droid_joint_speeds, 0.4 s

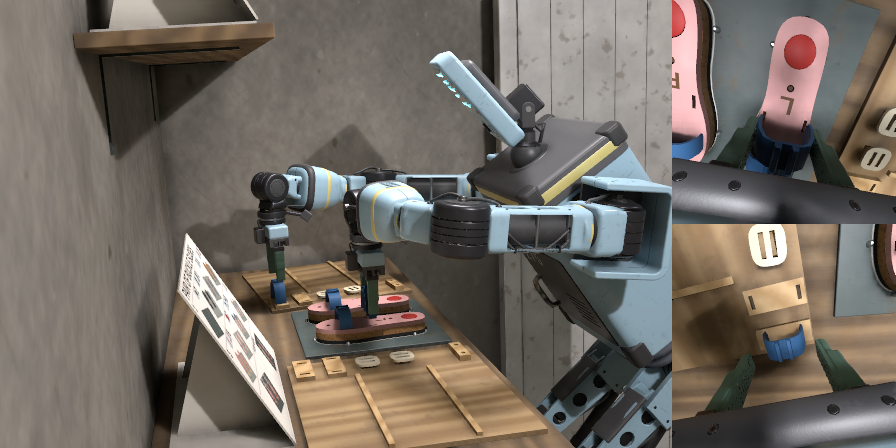R joints 124 25 -79 52 84 -100 18, 679 -254 90, 0 0 -100, -16 99 0, 70. L joints 131 19 -92 95 97 -90 76, 509 43 79, 0 0 -100, -1 100 0, 57. Torso joints 306. Base. Camera 793 1574 559, -14 -97 -19, -99 16 -6

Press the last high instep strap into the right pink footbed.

[-0.04, 0.01, 0.00, 0.01, -0.01, 0.03, 0.01, 0.36, -0.02, 0.00, -0.01, 0.00, -0.02, 0.02, -0.01, 0.56, 0.000, 0.000, 0.000, 0.000]
